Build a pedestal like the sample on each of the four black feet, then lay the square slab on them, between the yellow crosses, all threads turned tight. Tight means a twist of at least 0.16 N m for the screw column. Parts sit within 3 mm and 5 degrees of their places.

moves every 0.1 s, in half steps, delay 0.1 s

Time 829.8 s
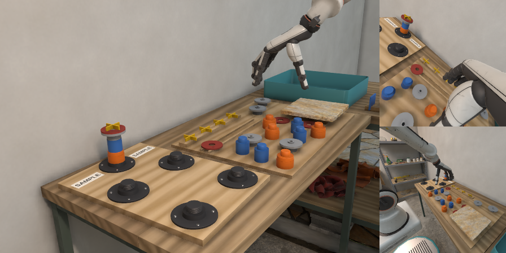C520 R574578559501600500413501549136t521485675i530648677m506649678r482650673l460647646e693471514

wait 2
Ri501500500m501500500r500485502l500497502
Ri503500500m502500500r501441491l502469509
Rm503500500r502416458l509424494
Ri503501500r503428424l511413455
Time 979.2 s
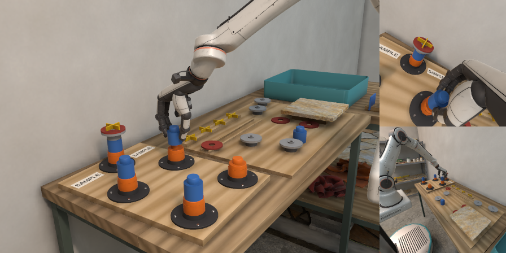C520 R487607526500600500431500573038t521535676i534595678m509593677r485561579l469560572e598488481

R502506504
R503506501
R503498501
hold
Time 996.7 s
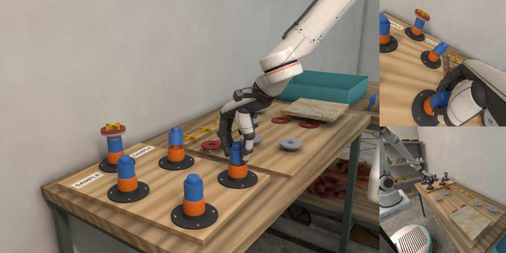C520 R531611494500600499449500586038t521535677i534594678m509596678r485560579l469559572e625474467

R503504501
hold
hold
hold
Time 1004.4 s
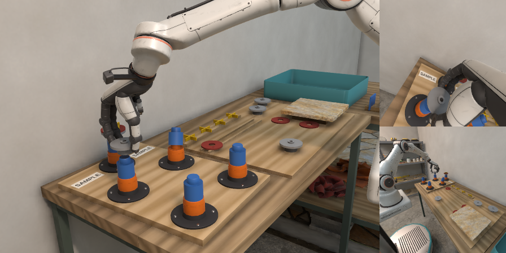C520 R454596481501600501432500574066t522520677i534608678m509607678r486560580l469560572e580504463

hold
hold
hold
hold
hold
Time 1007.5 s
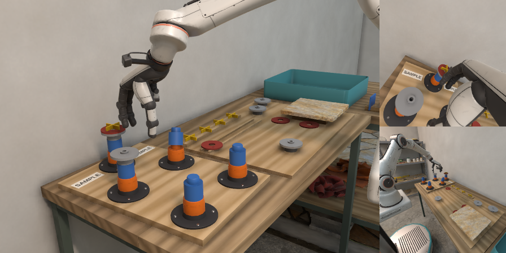C520 R468589501499600500440500580095t522508677i534625678m509624678r486557590l469556581e591493470

R566502588501516497500r500500503l500500503
R564502589502516499500r500500503
R565502591502516499500
R565502591502516499500
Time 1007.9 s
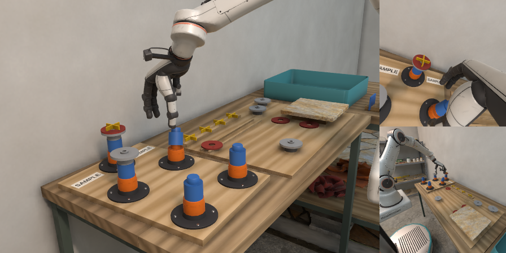C520 R482590520499600499450500587095t522508677i534625678m509624678r486557593l469556584e598487476

R564502589502516499500l501499501
R566502588501516497500
R566502588499516498500
R564502589500516500500
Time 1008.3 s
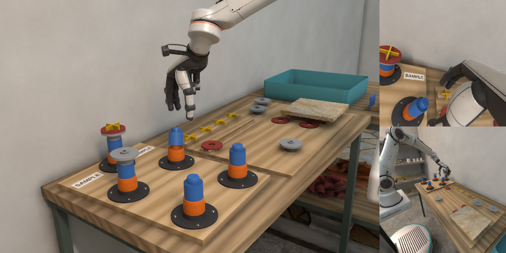C520 R496591539500600499461501592095t522508677i534625678m509624678r486557594l470555585e604484482

R564502589502516499500
R565502586502516499500
R564502589502516499500
R564502589502516499500
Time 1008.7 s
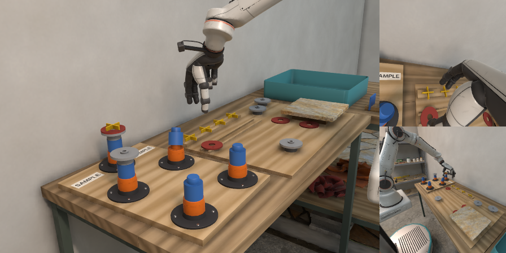C520 R509591559499600499472501596095t522508677i534625678m509624678r486557594l470555585e608483487

R566504588502516499500
R566504588502516499500
R564502589502516499500
R564502589502516499500
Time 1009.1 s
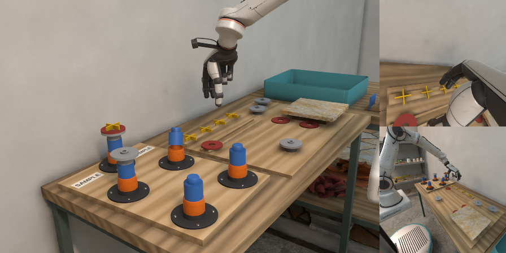C520 R524593579499600499484501599095t522508677i534625678m509624678r486557594l470555585e611484493

R564502589502516499500
R564502589502516499500
R563502587502516499500
R563502587502516499500
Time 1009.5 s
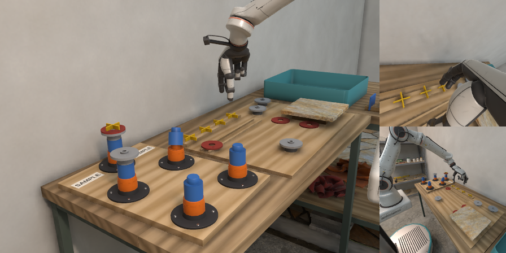C520 R538594598500600498496501600095t522508677i534625678m509624678r486557594l470555585e613486501

R564502589502516499500
R564502589504516498500
R563502587504516500500
R563502587503516501500
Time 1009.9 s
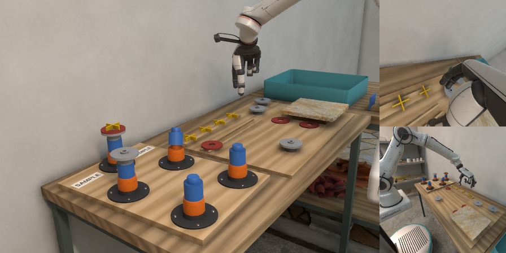C520 R552594618500600499508501600095t522508677i534625678m509624678r486557594l470555585e614490510

R564506584502516499500
R562512585502516499500
R559526583502516499500
R555542575502516499500
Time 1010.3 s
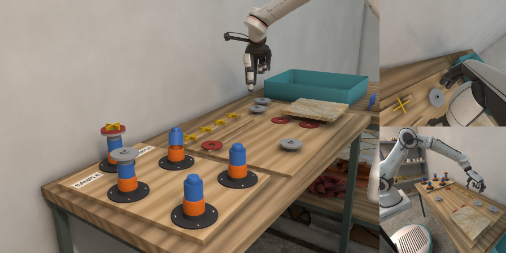C520 R565598637500600498520502598095t522508677i534625678m509624678r486557594l470555585e615498521

R544562558504516498500
R531572540504514500500
R515568522504508500500
R506552508
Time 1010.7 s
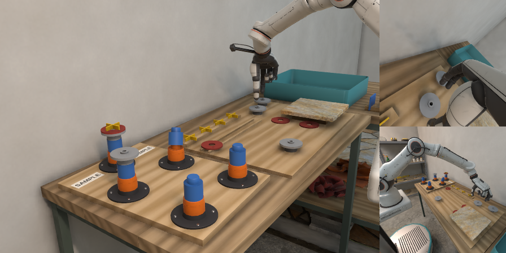C520 R573613647500600499529501596095t522508677i534625678m509624678r486557594l470555585e614508530

R500528500
hold
hold
hold
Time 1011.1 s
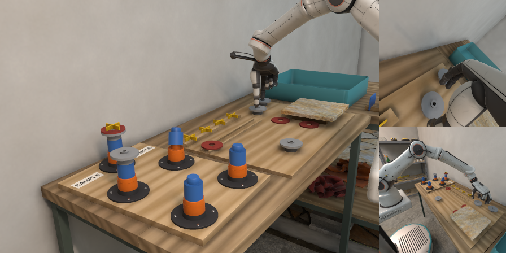C520 R573617647500600500529500596095t522508677i534625678m509624678r486557594l470555585e613509531

hold
hold
R500498496
R499498494
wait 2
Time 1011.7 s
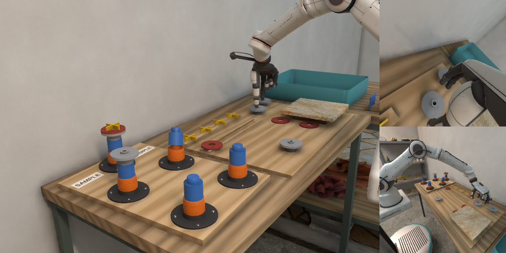C520 R573617647500600500529500596095t522508677i534625678m509624678r486557594l470555585e613509531

R501496497
hold
R501508497500502500500t500505500i500496500m500495500
R498532496
R497546495m500495500
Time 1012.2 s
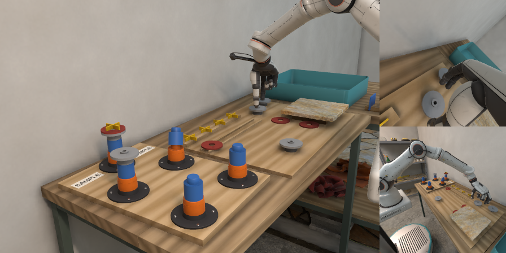C520 R572620647500600500530500595088t522511677i534622678m509621678r486557594l470555585e612511532

R500538496t500504500i500496500m500495500
R501520497t500504500i500496500m500495500
Rt500504500i500496500m500495500
Rt499504500i500496500m500495500
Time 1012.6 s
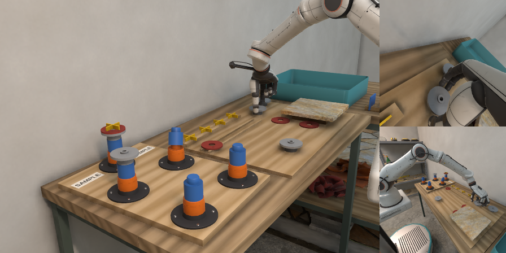C520 R572626646500600500530500595079t522516677i534618678m509615678r486557594l470555585e612513533

Rt499504500i500495500m500495500
Rt500504500i500495500m500495500
Rt500504500i500495500m500495500
Rt500504500i500494500m500499500
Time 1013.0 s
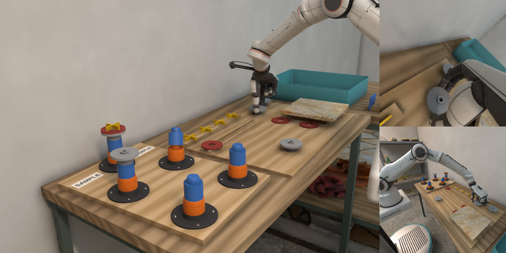C520 R572626646500600500530500595070t521519677i534612678m509610678r486557594l470555585e612513533

Rt500499500i500494500
Ri500494500
Rt500501500i500499500
Rt501507499i499499499m500497499r500500498l500501498
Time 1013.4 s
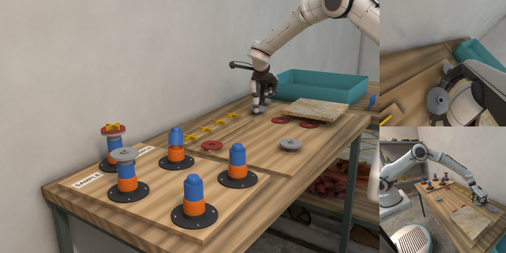C520 R572626646500600500530500595069t521518677i534607679m509610678r486557594l470555585e612513533

Rt501511499i499498499m500496499r500500496l501500496
Rr500500496l501501496
Ri500495500r500500496l501501496
Rr500500496l501501496
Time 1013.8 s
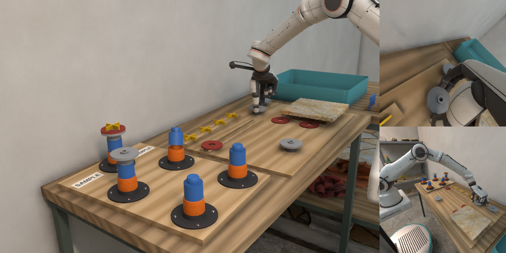C520 R572626646500600500530500595066t522521676i534608678m509609678r486557590l470556580e612513533

R501486497r500500496
R501464497m500496499r500501496l500501497
R500438496500498500500r500501496l500501497
R497420490498496501500
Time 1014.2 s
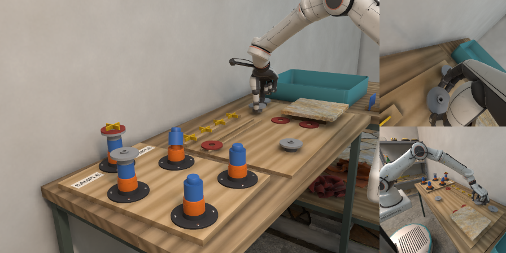C520 R572619646500600500530500595066t522521676i534607678m509609678r486558585l470557576e613510531

R494410479500492500500r499501496l500501497
R487408460500486500500
R479418439500482500500
R472434420500482500500t500508499r500502498l500501499
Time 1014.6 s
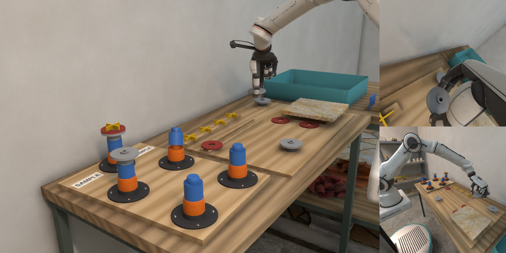C520 R569600638500600501520499598066t522521676i534607678m509609678r486558581l469559573e616497521

R467456407497482499500
R464472400497482499500
R465486397497482499500
R464494395498482501500
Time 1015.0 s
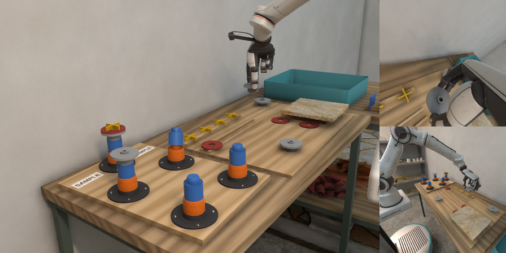C520 R561593618500600501507499600066t521521676i534607678m509609678r486560580l469559573e619486507

R464496395498482501500
R464494395497482499500
R462494396496482500500
R462496396496482500500
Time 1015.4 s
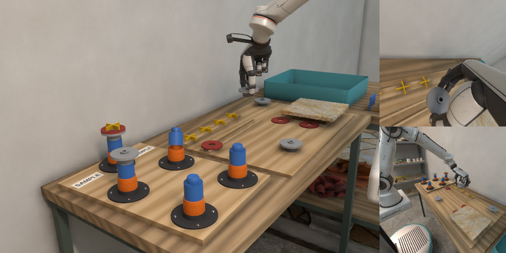C520 R553592595500600501493499600066t521521676i534607678m509609678r486560580l469559573e623479495

R465496397498482501500
R464496395498482501500
R465496397496482500500
R464496395496482500500
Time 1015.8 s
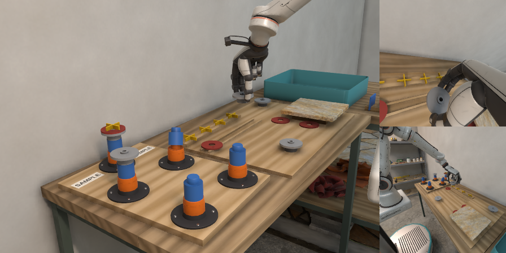C520 R545591573500600501480499598066t521521676i534607678m509609678r486560580l469559573e626475485

R464496395497482499500
R464496395498482501500
R462494396496482502500
R462494396496482500500
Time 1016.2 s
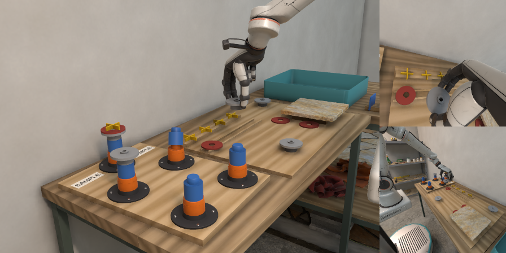C520 R536590551500600501467499594066t521521676i534607678m509609678r486560580l469559573e630473477

R463496398497482499500
R465496397498482501500
R464496395496480502500
R463496398496480500500
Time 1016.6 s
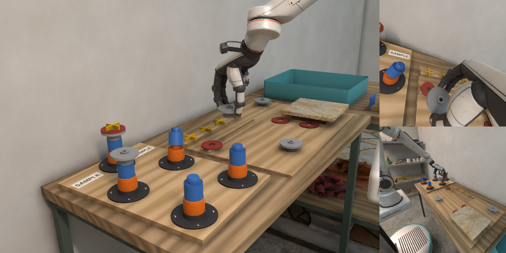C520 R528589528500600501454499589066t521521676i534607678m509609678r486560580l469559573e632472472

R463496398497482499500
R463494398497482499500
R463494398496482500500
R463496398496482502500
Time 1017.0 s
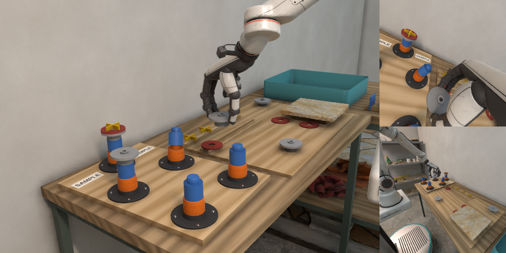C520 R520588506500600501443500582066t521521676i534607678m509609678r486560580l469559573e632472469

R462496396498480501500
R462494396498480501500
R466494399496482500500
R465494397496482500500
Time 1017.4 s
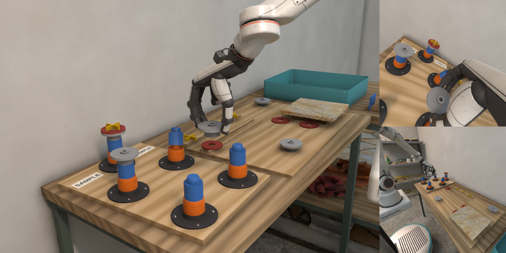C520 R511587484500600501432500573066t521521676i534607678m509609678r486560580l469559573e628473466

R462496396498482501500
R464500400498482501500
R465506401496482502500
R466514408496482502500
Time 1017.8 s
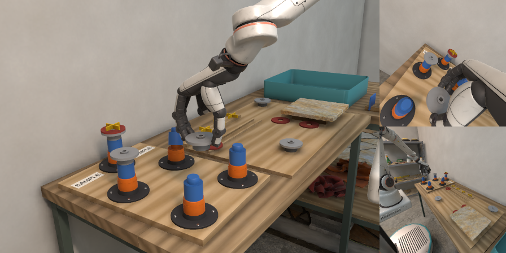C520 R503587461500600501423500564066t521521676i534607678m509609678r486560580l469559573e622475461

R472524425498486501500
R483534453
R493532477496498502500
R498516492
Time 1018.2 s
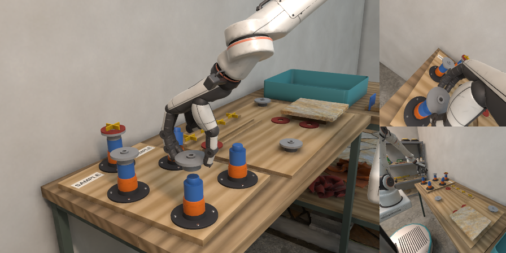C520 R498594449500600500419500559066t521521676i534607678m509609678r486560580l469559573e615478457

R502502499
hold
hold
hold
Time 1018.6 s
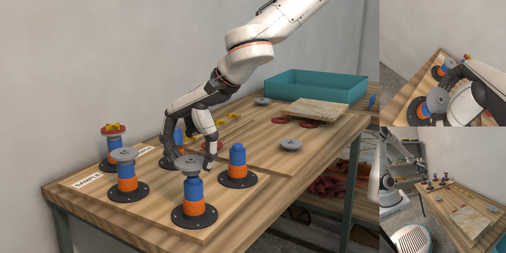C520 R498594449500600500419500558066t521521676i534607678m509609678r486560580l469559573e615478457

hold
R504498504
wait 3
R504498503
R506502504
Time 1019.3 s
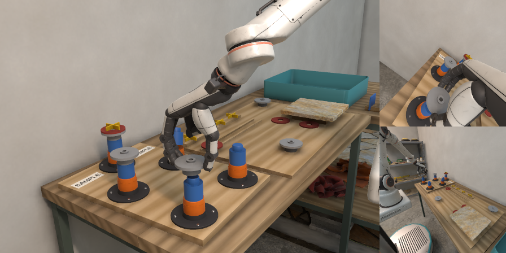C520 R498594449500600499419500558066t521521676i534607678m509609678r486560580l469559573e615478458

R506506504
R505508502
R504508503
R503508501
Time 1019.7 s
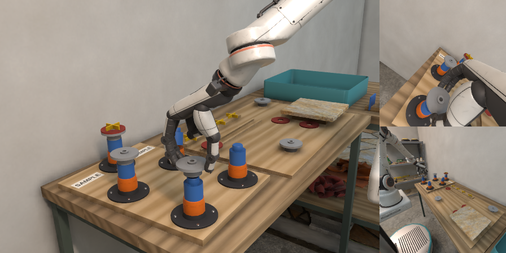C520 R499596450500600499419500558066t521521676i534607678m509609678r486560580l469559573e615478458

R503508501
R503508501
R503508501t501508500i499495499r499501499
R503508501
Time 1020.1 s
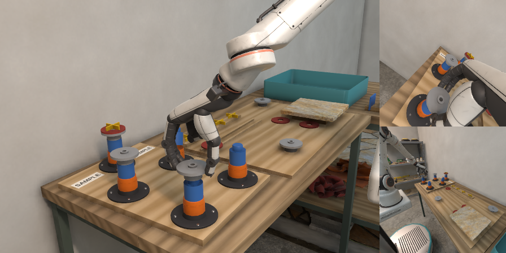C520 R499598450500600499419500558066t521521676i534607678m509609678r486560580l469559573e614478457

R503508501
R503508501
R503508501
R503506501
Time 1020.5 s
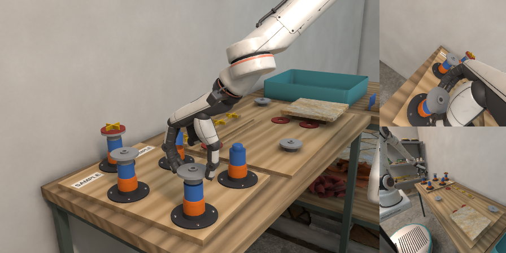C520 R499601450500600499419500558066t521521677i534607678m509609677r485560579l469559572e613479457

hold
hold
Rt501505500i499497500m500498500
R501498502500502500500t500501500i500499500m500499500
R501496502500500500500t500499500i500501500m500501500
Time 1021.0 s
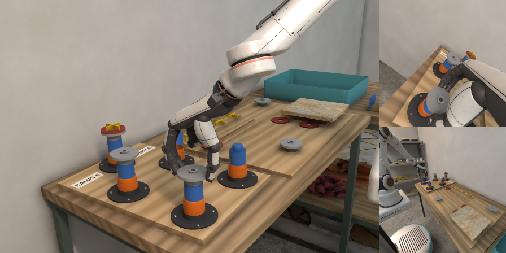C520 R499601450500600499419500559066t521520677i534607678m509609678r485560579l469559572e612479457

R503492501t500499500i500502500m500502500
R503474501t500498500i500502500m500503500
R504454504502500499500t500497500i500503500m500503500
R511444528502502499500t500493500i500509500m500507500r500499502l501498503
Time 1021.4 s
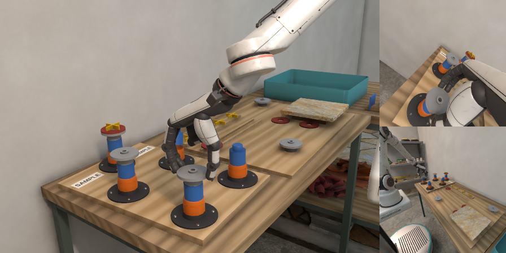C520 R499598450500600500419500558070t521518677i534609678m509611678r485560579l469559572e615478458

R521448556500504500500t500489500i500514500m500512500r500499505l501497504
R532466587500510500500t500492500i500512500m500511500r501496507l501497508
R539482606500514500500r500498508l500499505
R544494616499514498500r500500506l500499504
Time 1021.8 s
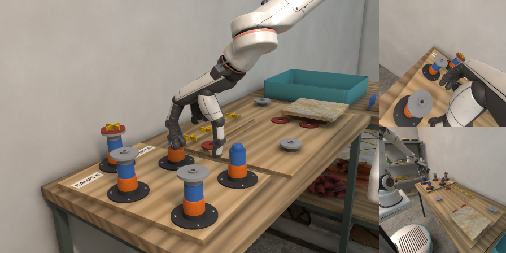C520 R504589464500600500422500562093t521509677i534623678m509623678r486557586l469556578e624474463

R543498619502514499500i500501500r500500506l501500502
R541500616502516499500r500500503l501500502
R543502615502516499500r500500503l501500502
R545502618502516499500r500500502l500500503
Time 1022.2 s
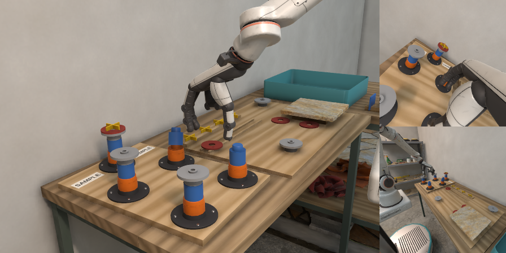C520 R513589490500600499429501571095t521508677i534624678m509624678r486557592l470556582e631472468

R543502615503516501500
R542502617503516501500
R541502616502516499500
R541502616504514498500
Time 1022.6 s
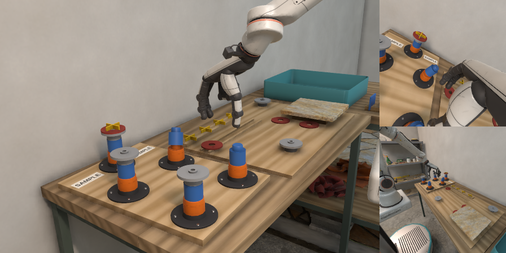C520 R523590515500600499438501578095t521508677i534624678m509624678r486557594l469556584e634472471

R541502616504514500500
R542502617503516501500
R541502616503516501500
R543502619504516498500
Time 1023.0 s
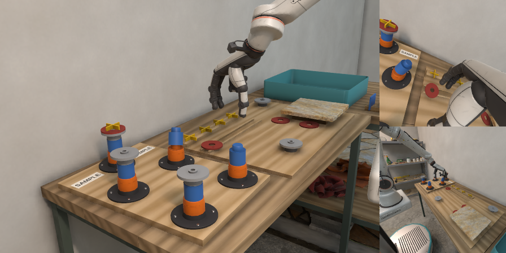C520 R531590537500600499446501584095t521508677i534624678m509624678r486557594l469556584e633472474

R544502616504516498500
R542500617504516500500
R541500616503514501500
R542502617503516501500
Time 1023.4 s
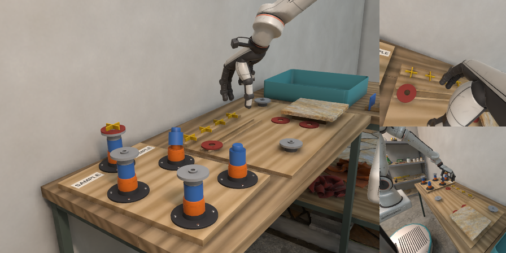C520 R541591565500600499457501590095t521508677i534624678m509624678r486557594l469556584e629474484

R542502617504516498500
R542502617504516498500
R542500617504516500500
R544502616503516501500
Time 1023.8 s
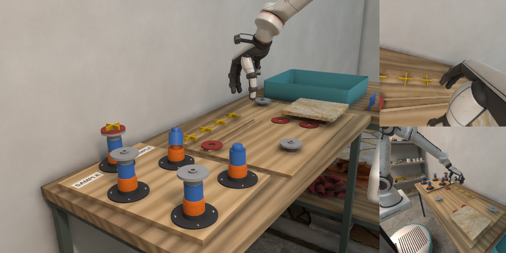C520 R551592591500600499468502595095t521508677i534624678m509624678r486557594l469556584e625479495

R542500613503514501500
R541502616504514500500
R542502617504516498500
R542502617504516498500
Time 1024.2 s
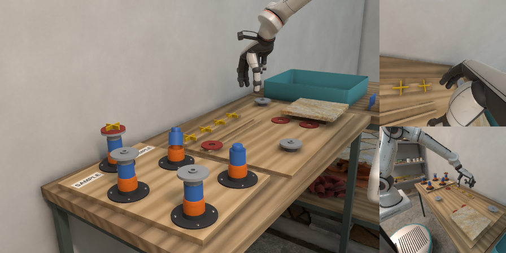C520 R560593616500600498478502598095t521508677i534624678m509624678r486557594l469556584e623486509

R541500616504516500500
R541500616504516500500
R541502616504516500500
R539506615504514500500
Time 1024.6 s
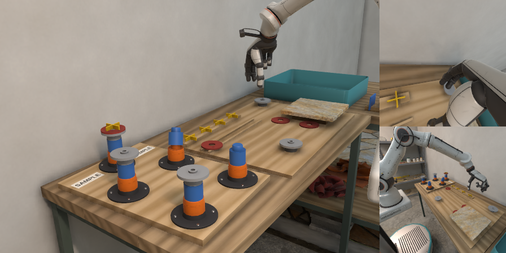C520 R570593642500600498490502600095t521508677i534624678m509624678r486557594l469556584e621497524

R540510612504514500500
R537522602504514500500
R532534591504514500500
R524552575504512500500
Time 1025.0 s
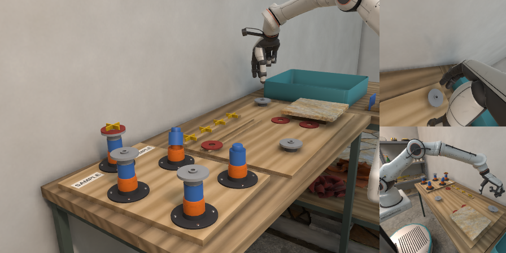C520 R578597665500600498501502600095t521508677i534624678m509624678r486557594l469556584e620517540

R518570560504512500500
R510576538504510500500
R503562516
R500536504
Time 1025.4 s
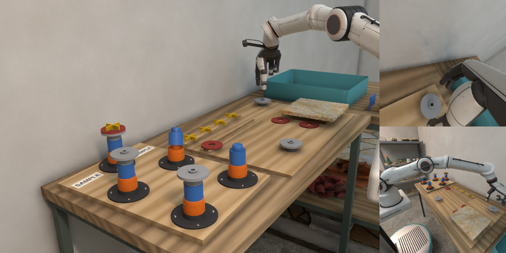C520 R582612677500600499508501600095t521508677i534624678m509624678r486557594l469556584e619534547

R497514499502500499500
hold
hold
hold
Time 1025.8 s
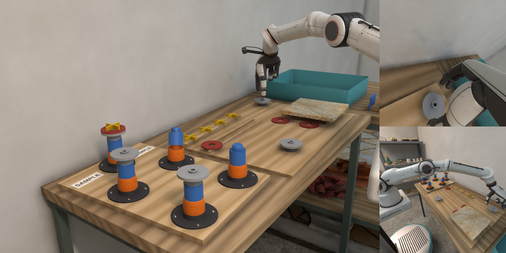C520 R582616677501600500509500600095t521508677i534624678m509624678r486557594l469556584e619536547

hold
hold
R499496494
hold
hold
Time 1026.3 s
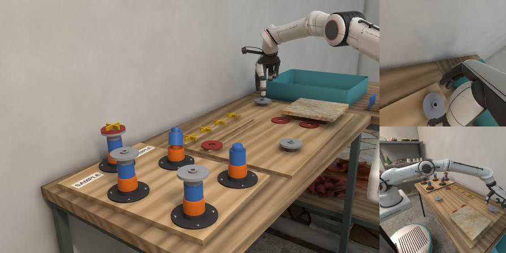C520 R582615677500600500508500600095t521508677i534624678m509624678r486557594l469556584e619535547

hold
hold
R504526494500502500500t500501500i500499500m500498501
R507552492t500504500i500496500m500495501
R506554495m500495500
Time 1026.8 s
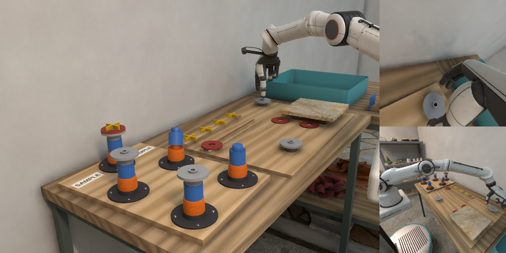C520 R582619676501600500509500600094t521508677i534624678m509624678r486557594l469556584e619536547

R503534496501500502500t500504500i500496500m500495500
R501512497t500504500i500496500m500495500
R503502496t500504500i500496500m500495500
Rt500504500i500496500m500495500
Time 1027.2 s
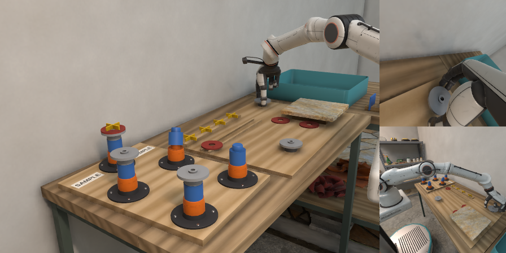C520 R583626676500600500509500600083t521513677i534619678m509617678r486557594l469556584e619537548

Rt500504500i500495500m500494500
Rt500504500i500495500m500495500
Rt500504500i500495500m500494500
Rt500504500i500495500m500494500
